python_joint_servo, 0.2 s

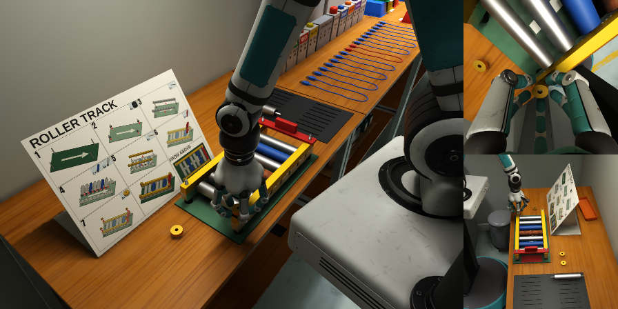R joints -27 19 141 0 21 -159, 352 149 82, 0 0 -100, -100 -9 0, 36, tips 0 -27 147, 25 -8 146, 15 21 146, -16 21 146, -26 -8 146. Torso joints 780. Base. Camera -41 501 662, 60 -50 -63, -65 -76 -1
arm.servo_j([-0.469, 0.323, 2.462, 0.004, 0.358, -2.768])
arm.gripper.move(0.036)
arm.move_thumb(0.000, -0.027, 0.147)
arm.move_index(0.025, -0.008, 0.146)
arm.move_middle(0.015, 0.021, 0.146)
arm.move_ring(-0.016, 0.021, 0.146)
arm.move_little(-0.026, -0.008, 0.146)
torso.move(0.780)
base.move(0.000, 0.000, 0.000)

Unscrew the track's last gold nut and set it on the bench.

arm.servo_j([-0.469, 0.323, 2.461, 0.007, 0.360, -2.322])
arm.move_thumb(0.000, -0.026, 0.146)
arm.move_index(0.025, -0.009, 0.146)
arm.move_middle(0.016, 0.021, 0.146)
arm.move_ring(-0.016, 0.022, 0.146)
